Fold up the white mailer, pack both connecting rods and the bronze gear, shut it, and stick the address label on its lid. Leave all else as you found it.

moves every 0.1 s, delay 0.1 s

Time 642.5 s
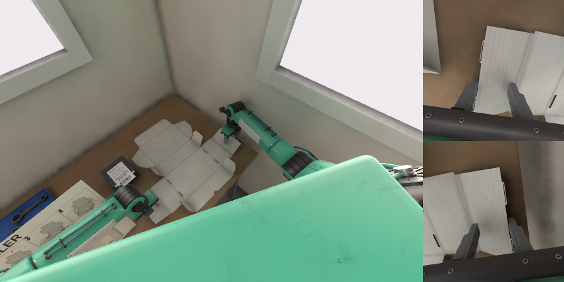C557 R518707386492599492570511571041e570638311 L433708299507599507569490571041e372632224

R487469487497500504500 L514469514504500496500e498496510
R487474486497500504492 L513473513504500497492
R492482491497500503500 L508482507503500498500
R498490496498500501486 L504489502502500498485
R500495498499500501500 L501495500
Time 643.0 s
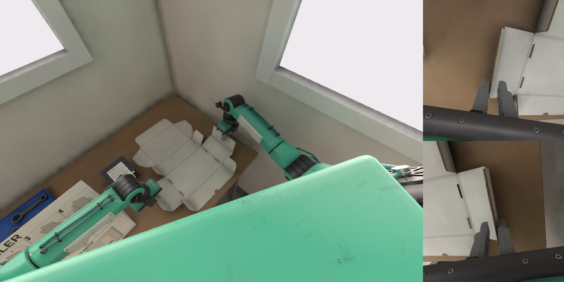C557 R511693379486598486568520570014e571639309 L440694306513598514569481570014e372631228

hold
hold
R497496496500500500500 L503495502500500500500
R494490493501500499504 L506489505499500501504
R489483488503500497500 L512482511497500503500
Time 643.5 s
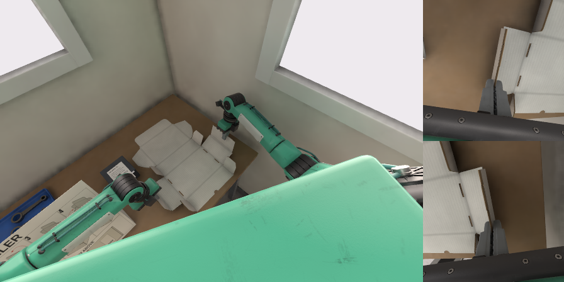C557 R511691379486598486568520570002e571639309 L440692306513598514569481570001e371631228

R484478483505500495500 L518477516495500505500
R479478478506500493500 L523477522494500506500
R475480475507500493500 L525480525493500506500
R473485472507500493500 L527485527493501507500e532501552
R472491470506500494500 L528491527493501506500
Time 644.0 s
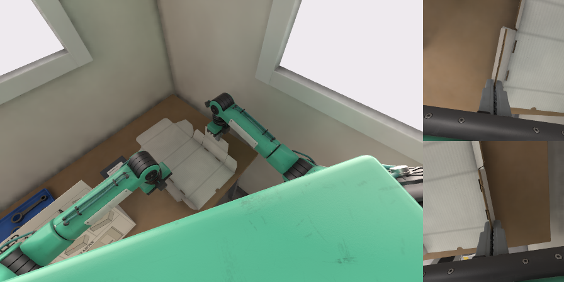C557 R502681369497600497570504571002e569641306 L450682315503600504570495572002e382634247

R472500470505500495500 L529500528494500506500
R477506476504500496500 L524506523495500504500
R500502500498500502500 L500505499501500498500
R524497524491500509500 L475502473509500491500
R536501536486500514500 L461507459514500486500
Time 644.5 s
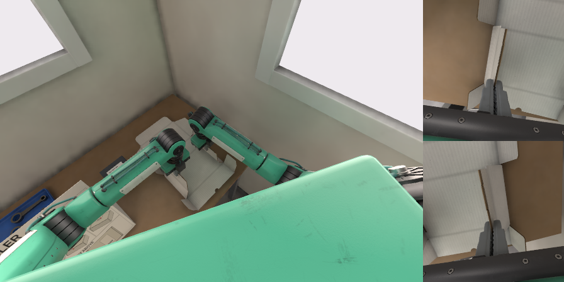C557 R491680359504600505570494571002e563643302 L460680326495600496570507571002e395633264

R536508535484500515520 L461515458515500485520e444493422
R523507521490500510500 L476515473509500490500
R509502508497501503500
R502500502
R501497501501500500505 L501497499500500501505
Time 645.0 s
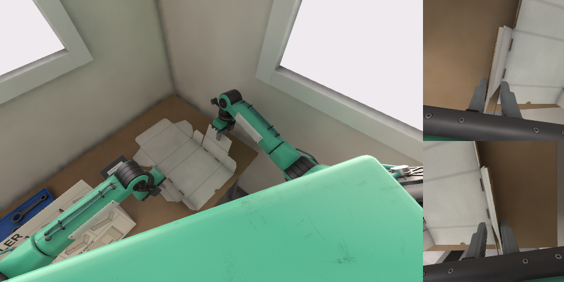C557 R506683373485598485568522570022e571639308 L446683312515598515568479570022e375632236

R501486502 L499486494
R500475507500500500506 L499476490501500501506
R490475517 L508476482504499503500
R478484526499500500503 L520484475507498505503
R469494530499500501500 L528495472508498506500
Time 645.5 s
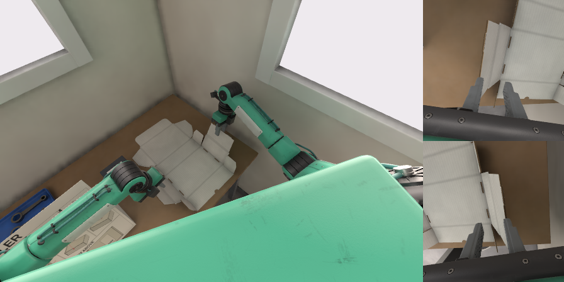C557 R504675378485598485568522570033e568637312 L447676308512598517569479570033e373631234

R466502529499500501500 L531504472508498506503e520517493
R466508527499500501500 L532510474509498505500e522517492
R467513525498500502504 L532515478509498504500e523517488
R471524515496500504500 L528525485509498500500e519513485
R476533504495500506500 L524533493508499497500e513509484
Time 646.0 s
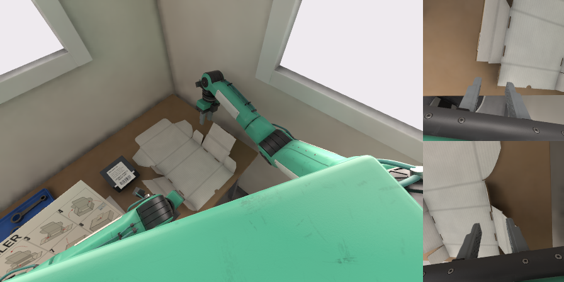C557 R485677393483597481567526569040e548626326 L464678294501594533568475569039e384640228

R484534497495501506500 L517532499507500496500e507505487
R491527495496501505500 L511525501505500495500e503503491
R497515495498500503500 L506514501503500497500e501501496
hold
R501499499
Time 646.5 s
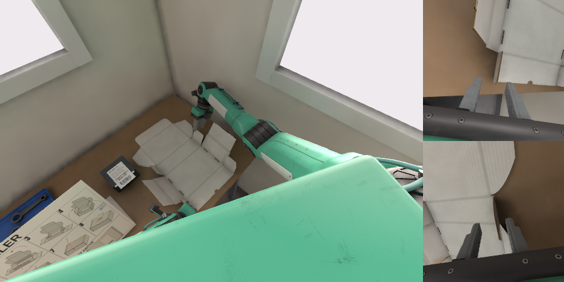C557 R477692394474593472565538566040e537621329 L472693293506590544565463566039e388643222

hold
hold
hold
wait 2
L500500500
hold
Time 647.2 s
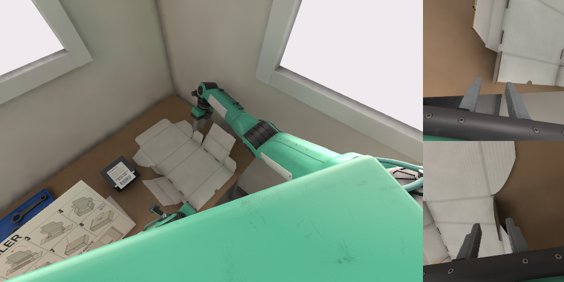C557 R477692394474593473565538566040e537621329 L472693293507590544565463566039e388643222

hold
hold
R498510498502500499500 L502511506501500499500
R496520497503500498490 L503521513502500497491
R495521496 L502520512
R496514497 L501514508
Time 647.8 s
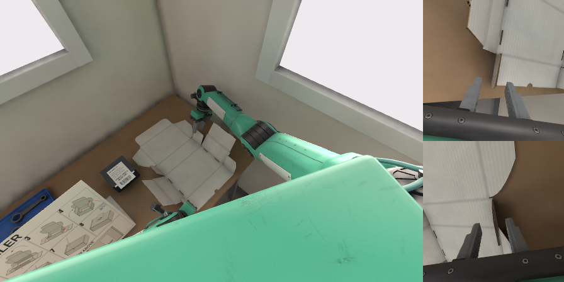C557 R476697393475594475565535567031e534621329 L473698296508589545564461566030e389643223

R498507497 L501507503
L501502500
hold
R501498498500500500470 L501499499500500500470
hold
